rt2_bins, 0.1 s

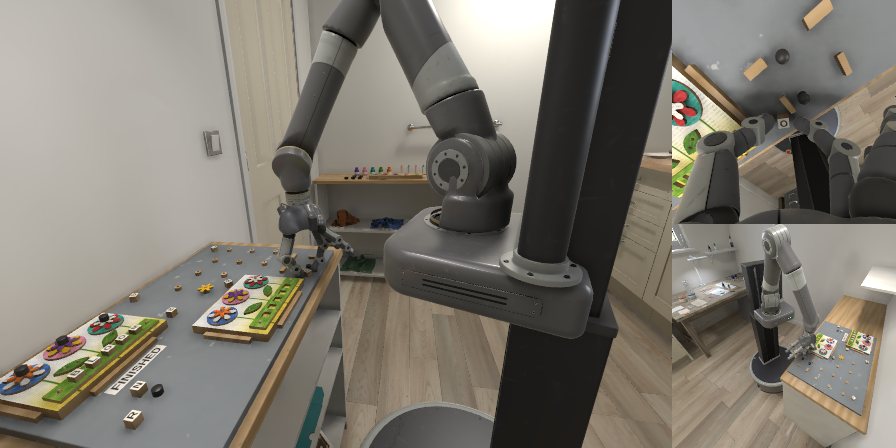R 429 33 41, -1 -4 -100, -35 -93 4, 25, tips 0 -25 176, 30 125 157, 0 23 178, -30 124 157. Base. Camera -38 593 401, 52 -79 -32, -84 -54 -5

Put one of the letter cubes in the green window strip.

0 128 128 128 128 128 128 216 128 129 128 128 128 128 128 126 128 128 128 128 128 128 128
